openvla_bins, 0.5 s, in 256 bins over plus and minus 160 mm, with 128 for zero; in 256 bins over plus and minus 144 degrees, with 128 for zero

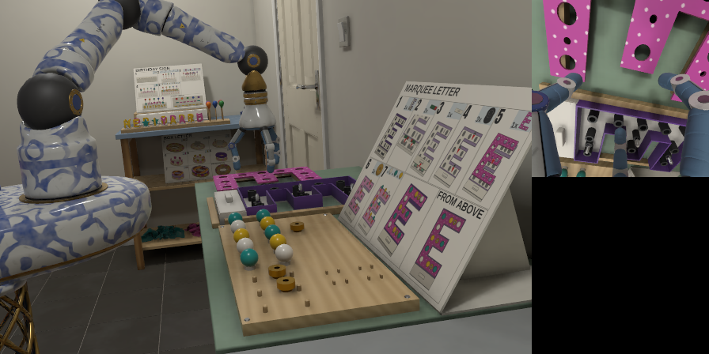R -12 -34 1315, 8 98 20, 99 -5 -15, 104, tips 0 -60 147, 52 30 147, -52 30 147. Base. Camera 304, -7 -97 -21

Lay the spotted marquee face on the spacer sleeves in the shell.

130 118 178 124 79 118 187 128 128 128 128 128 128 128 128 128 128 128 128
